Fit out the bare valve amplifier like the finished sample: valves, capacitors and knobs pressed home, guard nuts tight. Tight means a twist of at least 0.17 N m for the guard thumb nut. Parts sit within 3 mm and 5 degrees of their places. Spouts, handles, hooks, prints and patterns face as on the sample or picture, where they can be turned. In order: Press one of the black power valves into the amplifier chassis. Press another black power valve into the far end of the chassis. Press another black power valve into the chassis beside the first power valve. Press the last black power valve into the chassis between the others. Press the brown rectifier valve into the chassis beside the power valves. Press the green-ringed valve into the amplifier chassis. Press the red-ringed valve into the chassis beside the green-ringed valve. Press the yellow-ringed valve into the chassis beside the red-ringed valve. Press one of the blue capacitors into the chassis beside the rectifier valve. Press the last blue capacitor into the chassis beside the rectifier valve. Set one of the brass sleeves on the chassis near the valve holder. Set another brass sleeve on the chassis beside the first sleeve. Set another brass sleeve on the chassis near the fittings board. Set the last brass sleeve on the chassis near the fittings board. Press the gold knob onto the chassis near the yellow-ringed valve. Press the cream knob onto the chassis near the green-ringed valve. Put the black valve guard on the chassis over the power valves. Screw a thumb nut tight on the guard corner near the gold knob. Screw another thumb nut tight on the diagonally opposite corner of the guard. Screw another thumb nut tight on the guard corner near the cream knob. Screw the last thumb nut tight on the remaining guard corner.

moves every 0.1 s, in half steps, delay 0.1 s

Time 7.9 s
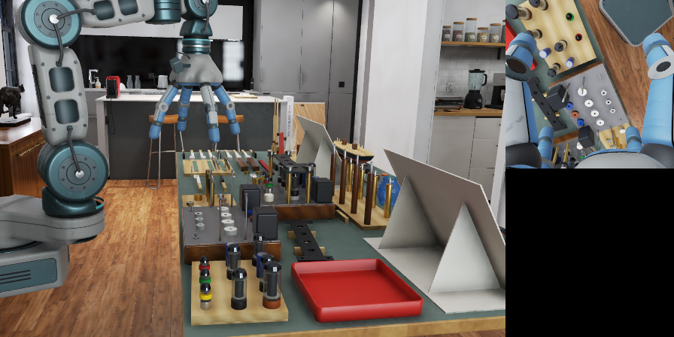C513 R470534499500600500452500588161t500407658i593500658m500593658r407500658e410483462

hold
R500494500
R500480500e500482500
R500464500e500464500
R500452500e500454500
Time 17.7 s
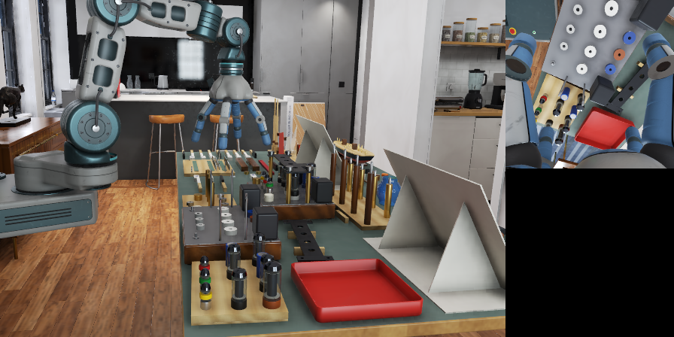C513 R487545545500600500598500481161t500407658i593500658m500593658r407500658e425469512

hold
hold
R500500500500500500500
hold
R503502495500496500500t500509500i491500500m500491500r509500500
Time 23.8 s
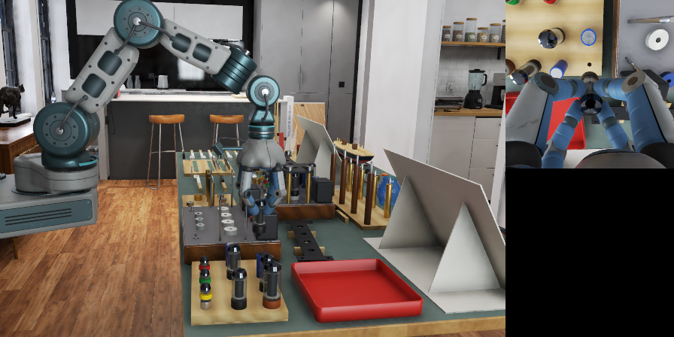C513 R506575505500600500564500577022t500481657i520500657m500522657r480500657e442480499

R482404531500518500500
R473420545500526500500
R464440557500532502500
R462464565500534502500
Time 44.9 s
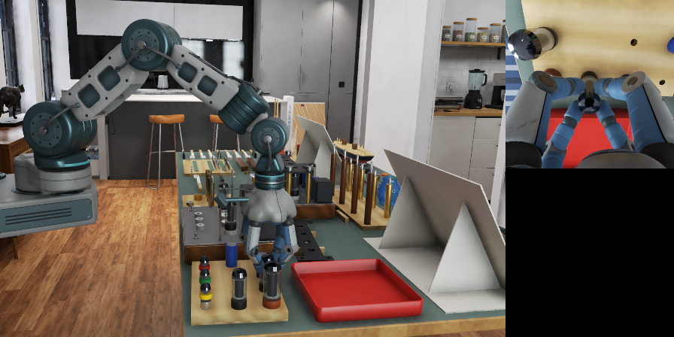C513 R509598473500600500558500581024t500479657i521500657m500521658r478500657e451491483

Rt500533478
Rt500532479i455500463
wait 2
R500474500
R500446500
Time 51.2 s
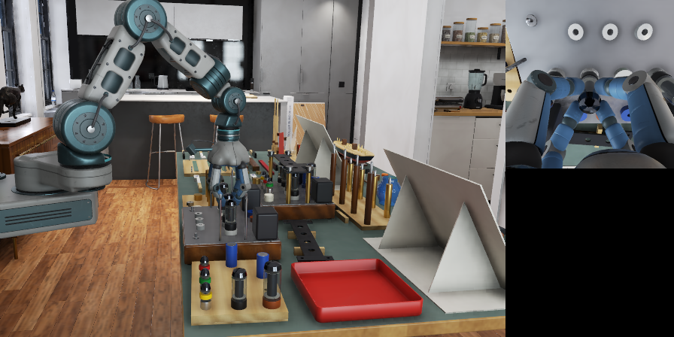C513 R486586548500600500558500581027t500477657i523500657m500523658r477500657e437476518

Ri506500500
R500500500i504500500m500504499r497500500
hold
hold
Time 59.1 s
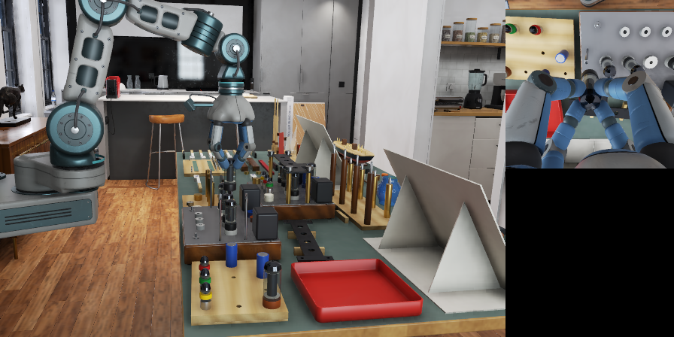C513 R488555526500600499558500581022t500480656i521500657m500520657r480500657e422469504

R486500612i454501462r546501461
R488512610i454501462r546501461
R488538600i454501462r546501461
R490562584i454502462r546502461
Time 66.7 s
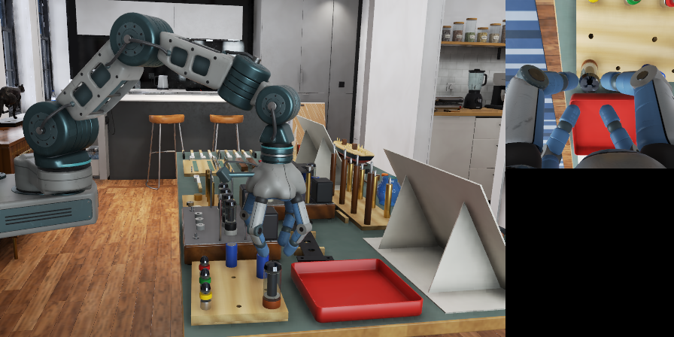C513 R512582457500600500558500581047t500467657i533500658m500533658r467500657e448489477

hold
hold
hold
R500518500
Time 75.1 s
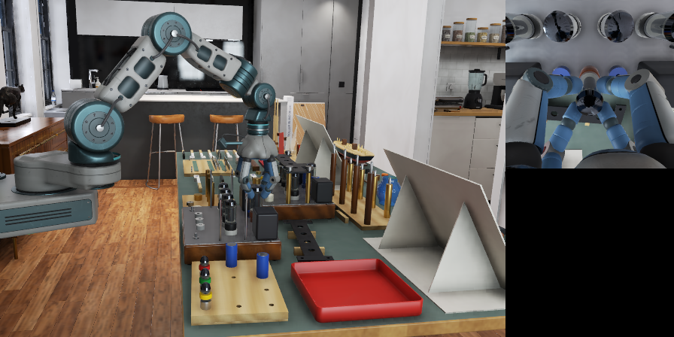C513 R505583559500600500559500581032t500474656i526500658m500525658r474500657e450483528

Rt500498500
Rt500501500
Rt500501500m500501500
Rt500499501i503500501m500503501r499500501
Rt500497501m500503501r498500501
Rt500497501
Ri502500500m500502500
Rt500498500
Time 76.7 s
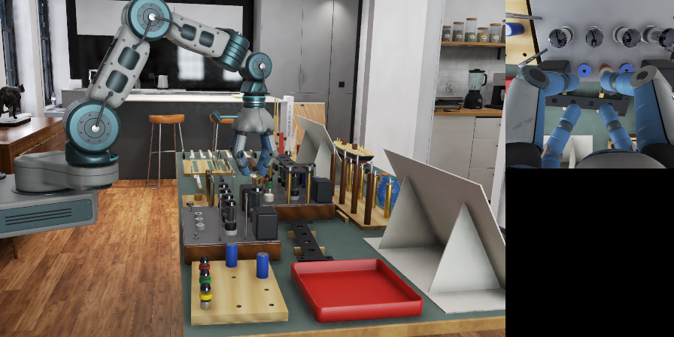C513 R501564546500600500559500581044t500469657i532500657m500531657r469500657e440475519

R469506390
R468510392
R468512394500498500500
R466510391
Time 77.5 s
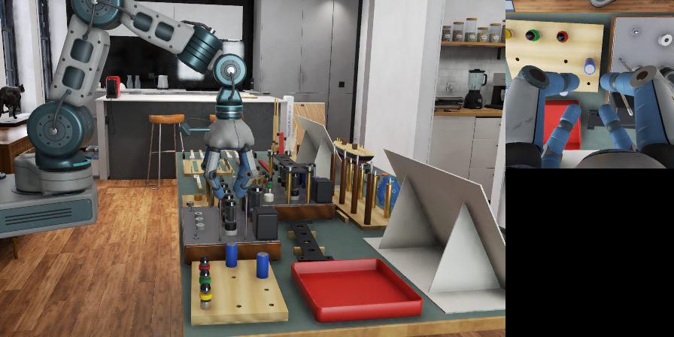C513 R487567500500600500558499581044t500469657i532500657m500531657r469500657e423471495

R469522396
R470536400
R473556413
R479578431
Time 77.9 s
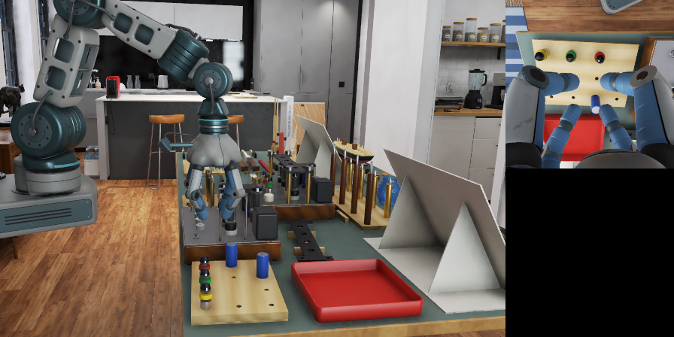C513 R481574478500600501558499581044t500469657i532500657m500531657r469500657e419471487

R488584454e532526471
R493576476e532528479
R496552493
R500524502
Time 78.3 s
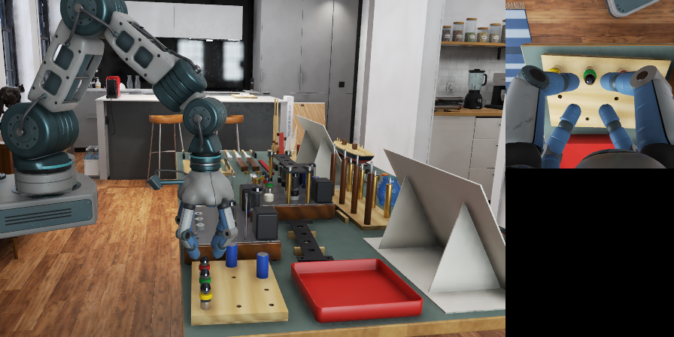C513 R478590469500600501558500581044t500469657i532500657m500531657r469500657e425476480

Ri499500500
R500498500
hold
R500500500
R500504500t500503500i497500500m500497500r503500500
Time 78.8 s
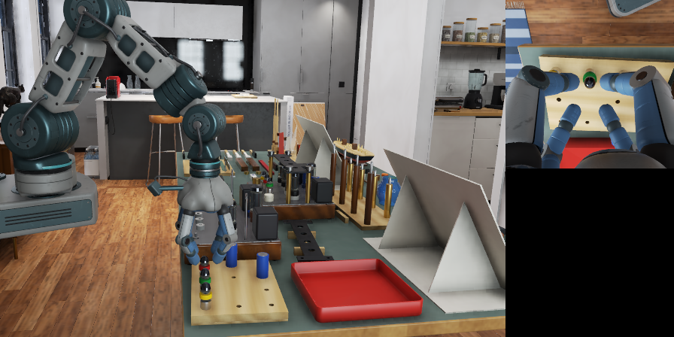C513 R478592469500600500558500581044t500469657i531500657m500531657r469500657e426477480

R500518500t500507498i488500496m500487496r512500496
R500534500t500502500i498500500m500497500r502500500
R500544500t500509497i485500494m500485494r514500494
R498548501t500498501i503500501m500502501r497500501
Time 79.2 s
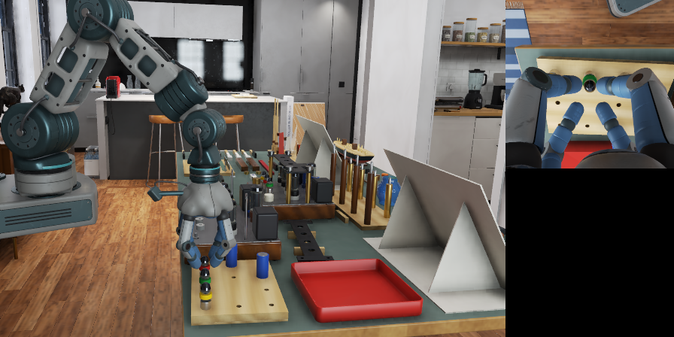C513 R478595469500600500558500581032t500474656i524500656m500524656r476500655e429478480

R498542501i505500502m500505502r495500502
R500530500t500495502
R500514500
R500504500
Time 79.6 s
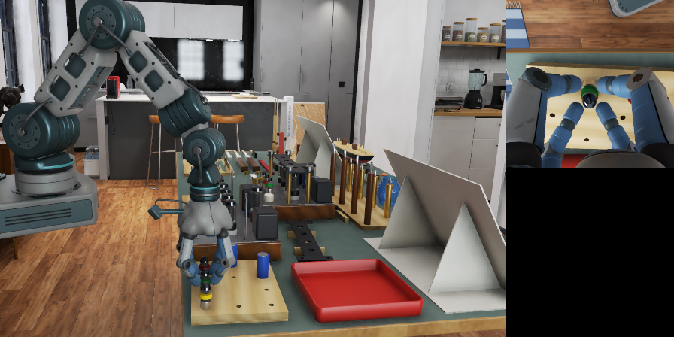C513 R478604469500600500558500581035t500472657i526500657m500526657r474500657e434482479

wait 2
Rt500504500i496500500m500495500r504500500
hold
Rt500504500i495500500m500495500r504500500
Rt500504500i495500500m500495500r504500500
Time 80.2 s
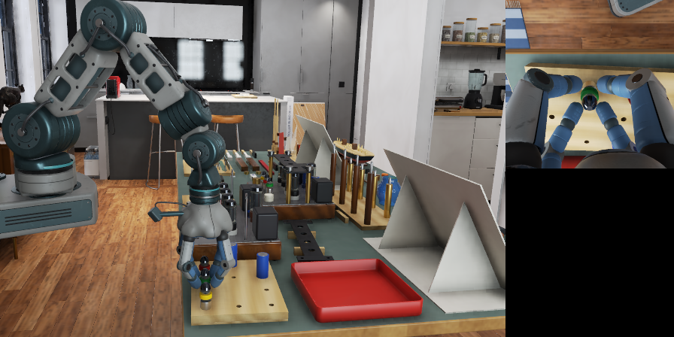C513 R478605469500600500558500581031t500475657i525500657m500524657r475500657e434482479

Rt500504500i496500500m500495500r504500500
Rt500504500i495500500m500495500r504500500
Rt500505500i495500500m500495500r504500500
Rt500499500i498500500m500500499r504500500
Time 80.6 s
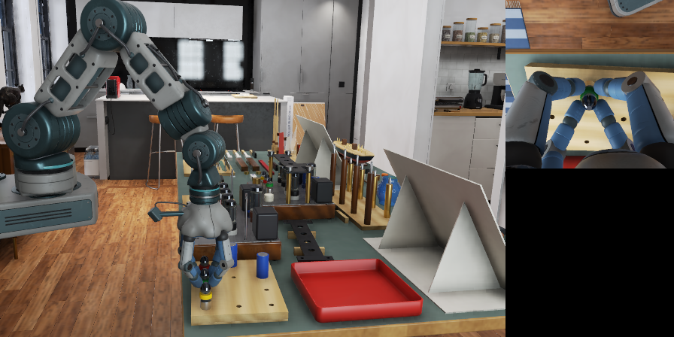C513 R478605469500600500558500581022t500479657i520500657m500519658r479500657e434482479

Rt500506497i491500496m500490495r509500496
Rt500519489i472500482m500471482r527500483
Rt500530481i458500467m500457467r541500468
Rt500525484i462500472m500462472r537500473
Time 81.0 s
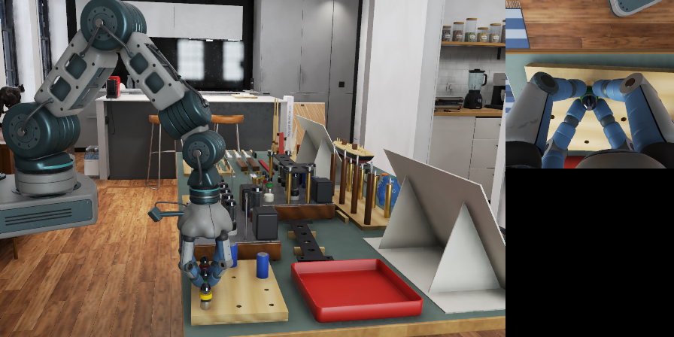C513 R478605469500600500558500581017t500481656i518500657m500517657r482500657e434482479

Rt500522487i466500476m500466476r532500477
hold
hold
R500476500
R500450502
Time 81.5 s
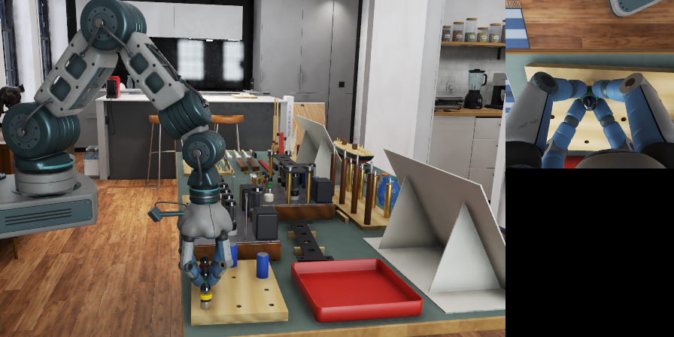C513 R478605469500600500558500581017t500482656i518500657m500517657r482500656e434482479

R497426512
R496412526t500523486i464500474m500464474r534500475
R495410548500502502500t500526484i460500469m500460469r538500471
R492422568t500529481i457500464m500457464r542500466
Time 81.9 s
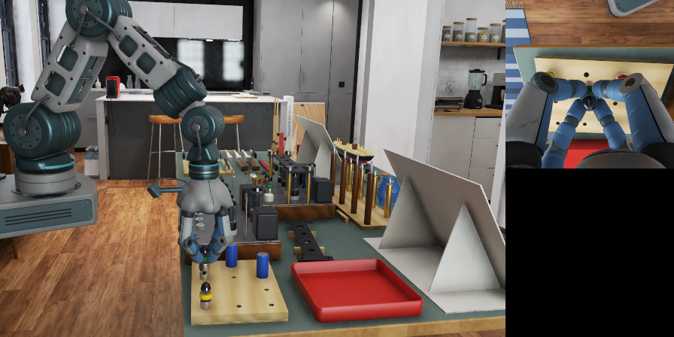C513 R477590472501600500558500581017t500482656i518500657m500517657r482500656e425476482

R488442585t500530480i456500462m500455462r543500464
R487458598500502500500
R485470603
R485478605501502502500
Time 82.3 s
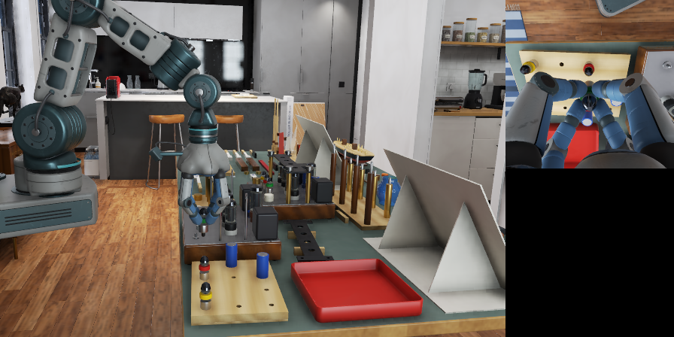C513 R475577489501600499560500580016t500482656i517500657m500517657r482500656e416470490

R485480605501502502500
R485482605e495496521
R485482605502502500500
R484486603
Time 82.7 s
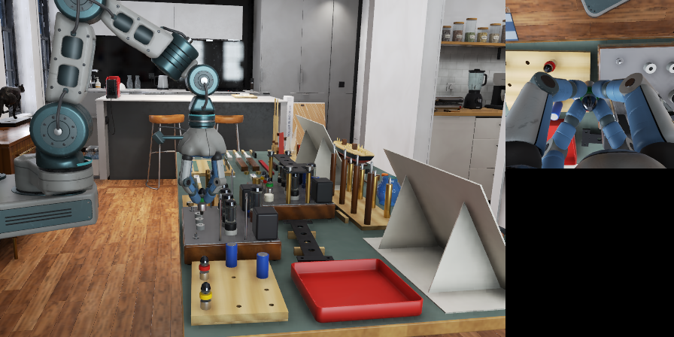C513 R472572511500600499561501579016t500482656i517500657m500517657r482500656e413468496

R487502604502502500500
R487524598500502500500
R490552578
R491572553
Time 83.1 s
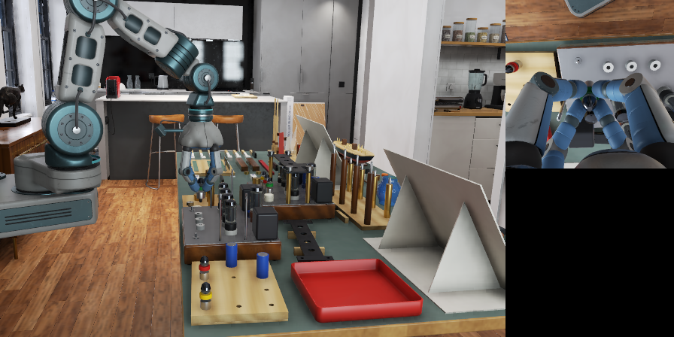C513 R469573533500600499562500578016t500482656i517500657m500517657r482500656e417468503

R495570530502500500500
R497554512
R500528502
R500510498
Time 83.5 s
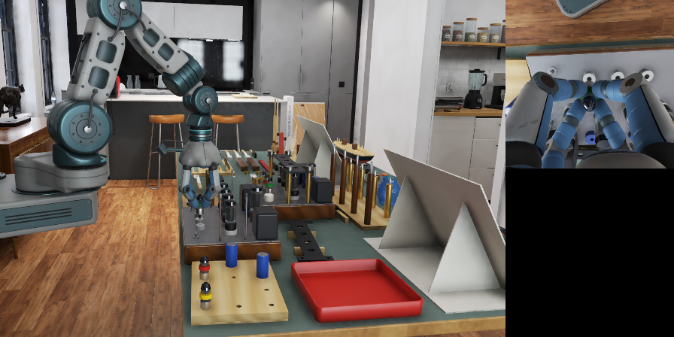C513 R468587541500600499562501578016t500482656i517500657m500517657r482500656e426471512

Rt500528482i458500465m500457465r541500467
Rt500523486i464500473m501463473r535500474
R500500500t500521488i466500476m501466476r532500477
R500504500m501466476
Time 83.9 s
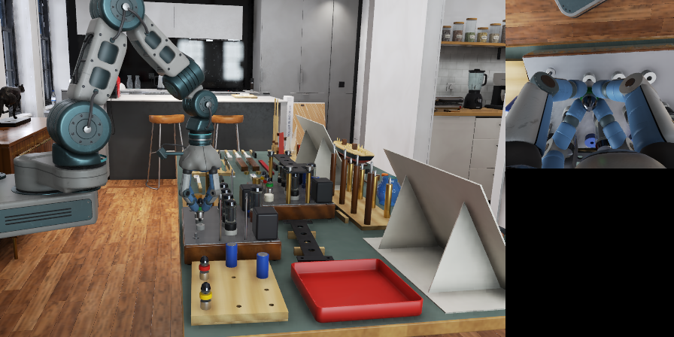C513 R468588540500600500562500578016t500482656i517500657m500517657r482500656e426471512

R500510500m501466476
R502512500
R502512500
R500512500
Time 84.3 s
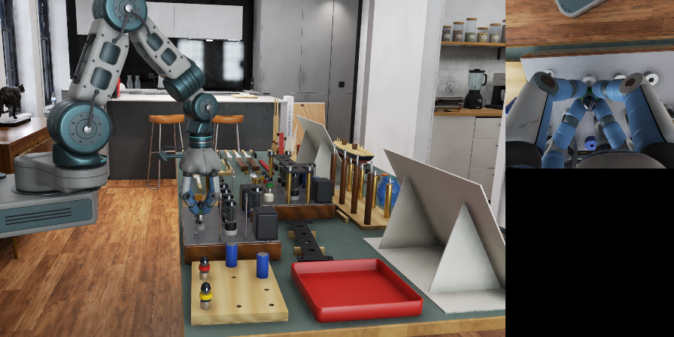C513 R468590541500600500562500578017t500482656i517500657m500517657r482500656e428472513

R498516500
R498518500
R500520498
R500522498
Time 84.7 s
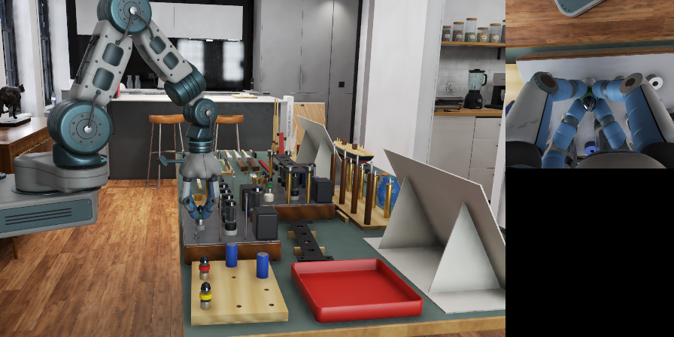C513 R468593540500600500562500578017t500482656i517500657m500517657r482500656e430473514

R500528498t500524486i462500471m501462472r537500473
R498528500t500528482i459500468m500459467r540500469
R499526498t500531479i456500463m500456462r543500464
R499516498
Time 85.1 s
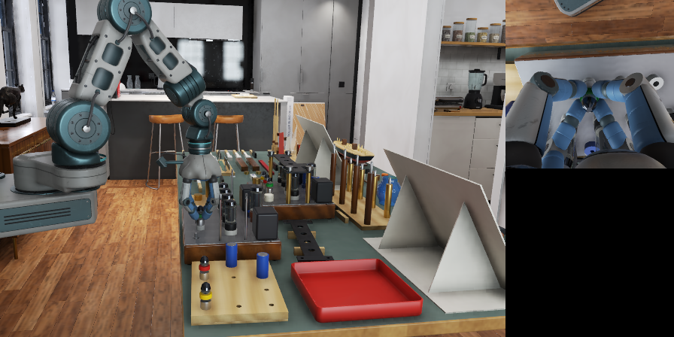C513 R468593540501600500562499578016t500482656i517500656m500517656r482500656e430473514

R499508498
R500502500
R500500500
hold
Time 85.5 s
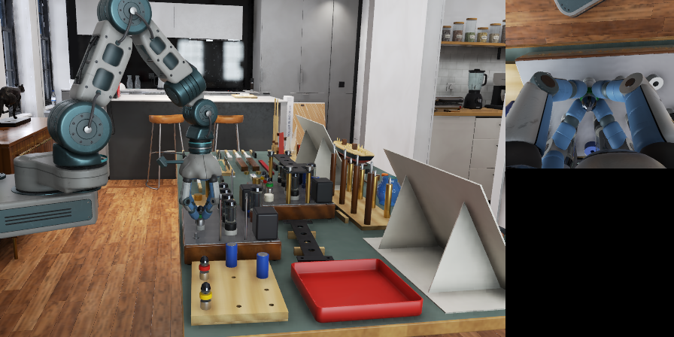C513 R468593540500600500562500578016t500482656i517500656m500517656r482500656e430473514

R500500500
hold
hold
R500498500
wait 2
Rt500516491i475500484m500474484r525500485
Rt500500501i501500500m500500501r501500500
Rt500498500i502500500m500502500r498500500
R500498500t500496500i503500500m500504500r496500500
hold
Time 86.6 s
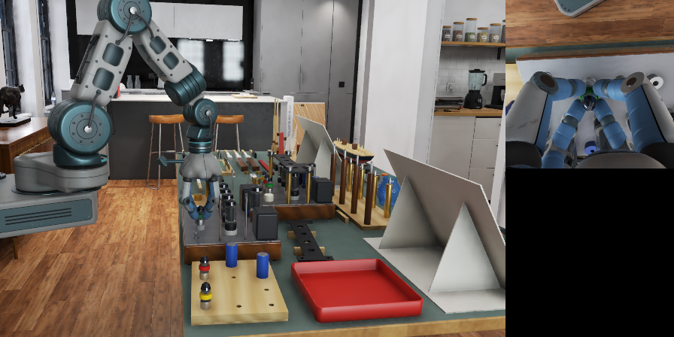C513 R468593540500600500562500578020t500480657i520500657m500519658r480500657e430472514

hold
Ri503500500m500503500
Rt500499500i503500500m500503500r498500500
Rt500498501i503500501m500503500r498500501
Ri502500501r498500501
Rr498500501
Ri501500500m500501500
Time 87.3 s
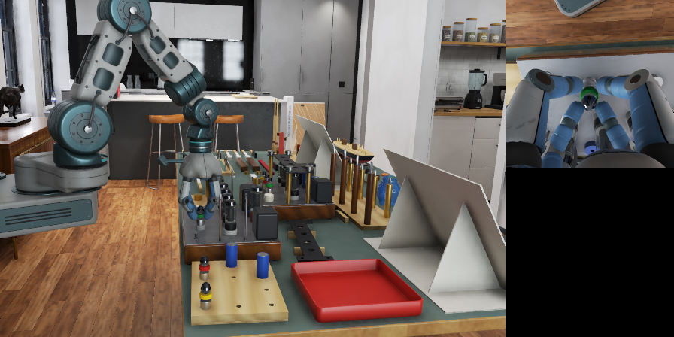C513 R468593540500600500562500578031t500475657i525500658m500525657r475500657e430472514

hold
R498484500t500497500i503500500m500503500r497500500
R498456500i503500500
R500426492
R503408478
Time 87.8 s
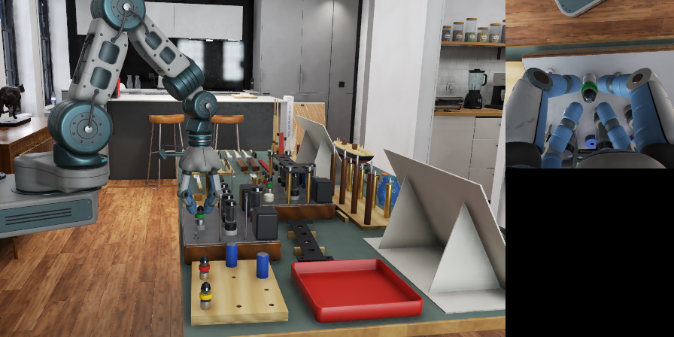C513 R468587540500600500562500578036t500473657i527500657m500527657r473500658e427471512

R507412454
R511432427500498502500
R515460403
R516484391500496500500
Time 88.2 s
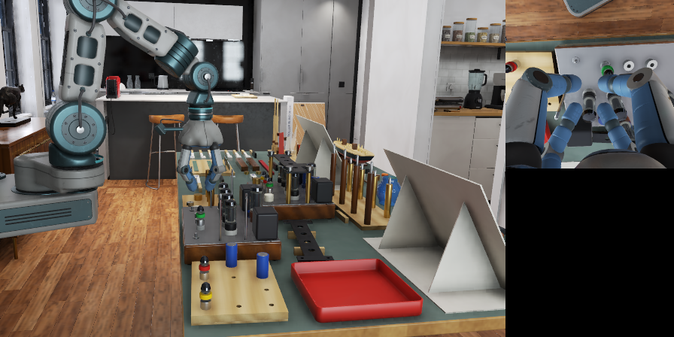C513 R470570529500600500562500579037t500472657i528500657m500528657r472500658e415468502

R516498389
R516506389498498500500e496506466
R516516391498498501500
R515532393498496500500
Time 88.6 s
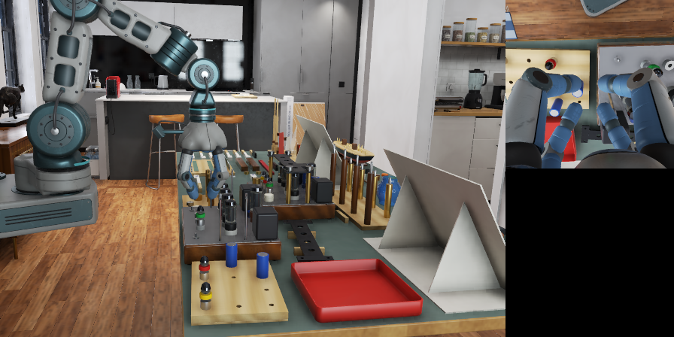C513 R473570505500600500560500580037t500472657i528500657m500528657r472500658e412468494

R516552409
R511576429
R507584452
R504576476500500500500
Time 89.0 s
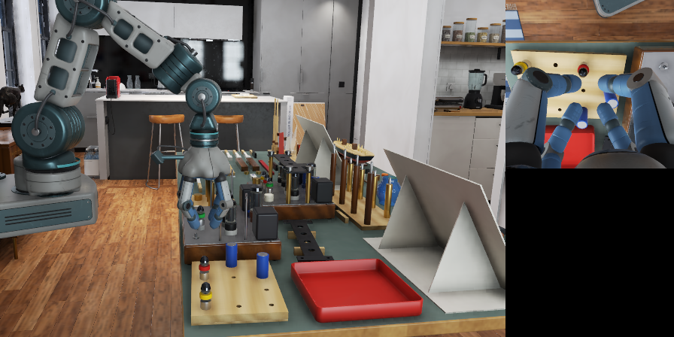C513 R476583487500600500559500581037t500472657i528500657m500528657r472500658e418471489

R501552494
R500524500
hold
hold
